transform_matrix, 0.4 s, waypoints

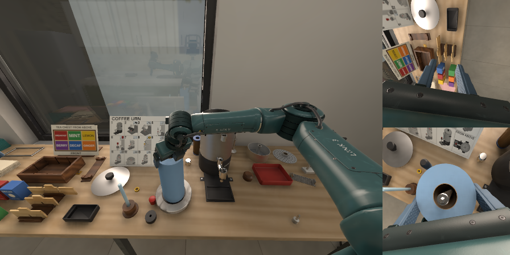R 492 -36 238, 40 16 -90, 37 -93 0, 100. L 436 384 380, 33 13 -94, -85 48 -23, 40. Base. Camera 116 -23 591, 84 -22 -50, -25 -97 0
right matrix: 0.837 0.371 0.403 0.492 0.334 -0.929 0.160 -0.036 0.433 0.001 -0.901 0.238; gripper: 0.100
left matrix: -0.419 -0.847 0.327 0.436 -0.869 0.479 0.126 0.384 -0.263 -0.232 -0.936 0.380; gripper: 0.040
base: 0.000 0.000 0.000

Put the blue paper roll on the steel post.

right gripper: 0.110
left matrix: -0.419 -0.847 0.327 0.437 -0.869 0.479 0.126 0.384 -0.263 -0.232 -0.936 0.380
